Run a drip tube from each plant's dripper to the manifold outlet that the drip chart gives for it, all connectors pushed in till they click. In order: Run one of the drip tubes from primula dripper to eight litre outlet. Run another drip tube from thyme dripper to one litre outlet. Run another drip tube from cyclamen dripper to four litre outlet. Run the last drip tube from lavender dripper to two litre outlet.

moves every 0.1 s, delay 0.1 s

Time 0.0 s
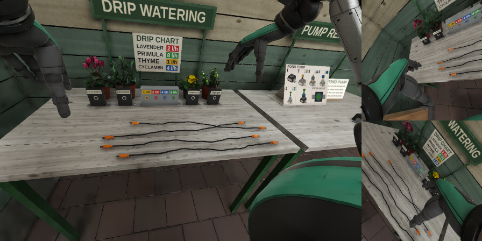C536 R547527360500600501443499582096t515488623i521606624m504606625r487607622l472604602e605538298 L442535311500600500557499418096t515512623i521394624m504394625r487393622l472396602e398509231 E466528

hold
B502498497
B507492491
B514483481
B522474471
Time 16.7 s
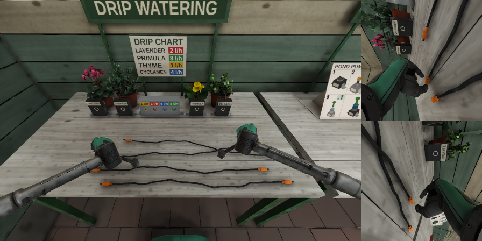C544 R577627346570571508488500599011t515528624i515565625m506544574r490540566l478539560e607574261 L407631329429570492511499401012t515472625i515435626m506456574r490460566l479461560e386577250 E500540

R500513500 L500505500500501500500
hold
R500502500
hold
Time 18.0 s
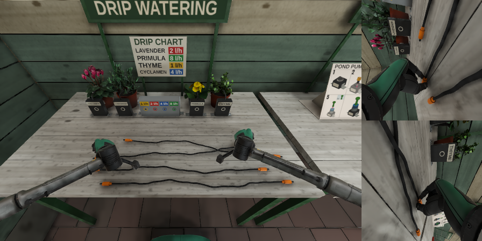C544 R577631347570571509488500599003t515534624i515561626m506544574r490540566l478539560e606575261 L407633329429570492510499401002t515466625i516441626m506456574r490460566l479461560e386578250 E500540

Rt501507498i502492497m500500498r500500498l501501498 Lt501489496m500500497l501500497
Rt502512496i502489495m500500497r500500497 Lt501488496i502511496m500500497r500500497l501500497
R501499499t501512496m500500497l501500497 L500499500m500500497r500500497
R500497499i502489496m500500497r500500497l501500497 L500496500i502512497m500500497l500500498
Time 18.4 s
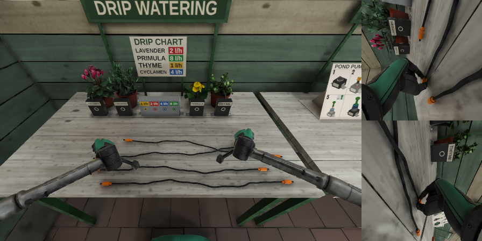C544 R577631347570571509488500599001t515535624i516559625m506544572r490540564l479540558e606575261 L407633329429570492510499401001t515465624i516441625m507456570r490460562l479461556e386578250 E500540

R500492502500497500500t501509497i502491497m500500497r500500497 L501491503500503500500i502512496m500500497r500500497l500500498
R499488505500493499500t501506499i501494499m500500497r500500497l500500498 L502487508499507501500t501488497m500500497l500500498
R499483509499489499500t501504499i500495499m500500497r500500497l500500498 L504482514498513501500m500500497r500499497l500499498
R497479513498485499500m500500497r500501498l500501498 L506476521498517501500m500500497l500499498
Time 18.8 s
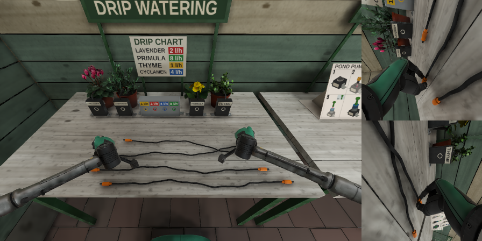C544 R577627348570570514479501598002t515535624i516559626m506544568r490540560l479539555e608573260 L408628332428570498501498400001t515465624i516442626m507456566r490460559l479461553e384575250 E500540

R494474518497483499500 L511471527497520500500
R489471520497482499500t500506498m500500499r500502499 L517470531497520500500m500499498r500499498l500499499e497487513
R485471522497483499500 L523471533497520501500
R482474523498483499500t500507498i501494498 L528474533498520501500
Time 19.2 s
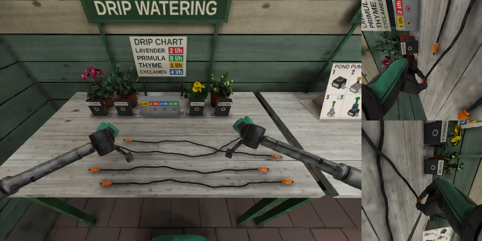C544 R573617356566570527457505590002t515535624i516559626m507544566r490542559l479541553e610567262 L414617345429569514475493404002t515465625i516442626m507455564r490459557l478459552e383570255 E500540

R478477523498482500500t501508498i501493498m500500499 L532478532497520500500t502488496m500500499r499499499l500499499
R475479522498482500500t501509497i501492497m500501498r499501499l500501499e496491515 L535481531497520500500
R472481521497482499500t501510497i501491497r499501498l500501498 L538483530497521500500
R470485520497483499500t502511497i502490497m500501498 L540486529498521500500
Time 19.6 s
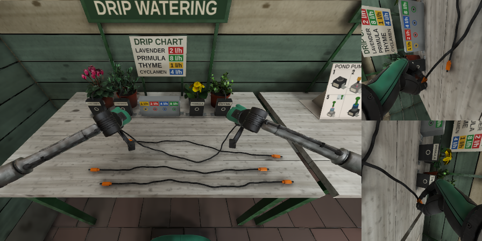C544 R563608366559570540437509577002t515535624i516559625m507545565r490543558l478541552e608564268 L428609358435570530449489415002t515465624i516442626m507455563r490458556l478458551e388571264 E500540

R468488520497482499500i502489497r500501498 L541489527498520500500
R468490519498482499500 L542492526498520501500
R467492519498482499500m500500499 L544494525497520501500
R466495518498483500500 L545495524497520500500
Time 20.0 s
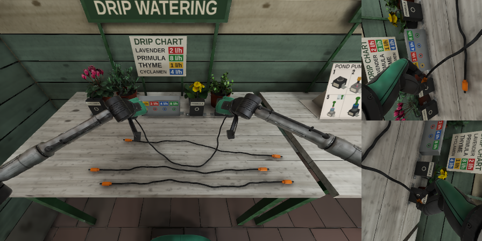C544 R551604373550571550422512561002t516535624i516559626m507545564r490543556l478542551e605564274 L443606368443570542430486430002t515465624i516442626m507455563r490458556l478458551e393571271 E500540

R465497517497483500500 L545498522497520500500
R465499516497483499500 L545500521498521500500
R464501515498482499500 L546502520498521500500
R464504515498482499500 L546504519497520500500
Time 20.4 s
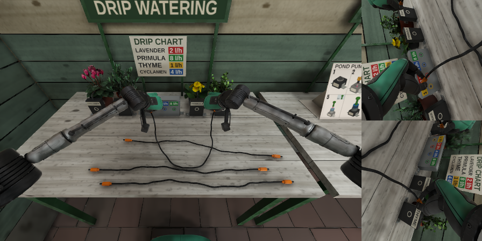C544 R535604381537572558409516538002t516535624i516559626m507545563r490543556l478542551e595563283 L464606379458572555412483456002t515465624i516442626m507455563r490458556l478458551e406570283 E500540

R466506514498482499500 L545505517497520500500
R468507513497482499500 L542506515497520500500
R473506511498483500500 L536507512498520500500t503488496r500499500
R478506508498484500500 L530507509498519501500
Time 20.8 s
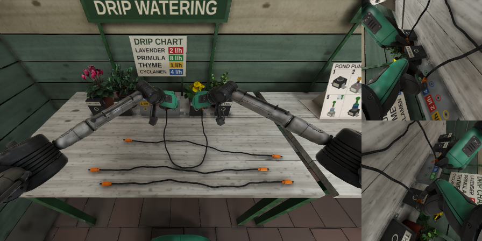C544 R522607387523574563403518514002t516535624i516559626m507545563r490543556l478542551e586562290 L481608386474575561404481482002t515465624i516442626m507455563r490458556l478458551e418568290 E500540

R485505505498487500500 L521506506498516501500
R490503503499490499500t501510497i501491497 L514502504499511500500e511493507
R495502501499494499500t501506498i501495498 L506501502499506500500
R498501500500497500500t501505498i500496498m500499502r500499501l500500501 L503500500500503500500
